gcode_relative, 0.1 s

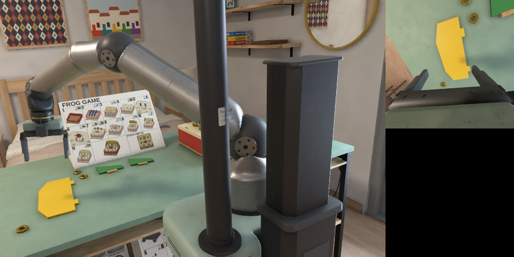R 529 453 156, -2 9 -100, -18 -98 -9, 110. Base. Camera -518 408 502, 86 -41 -29, -45 -89 -7

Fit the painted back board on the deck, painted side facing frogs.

G91 G1 X-0.2 Y0.2 Z-21.0 A-1.2 B-0.5 C2.1 S109.6
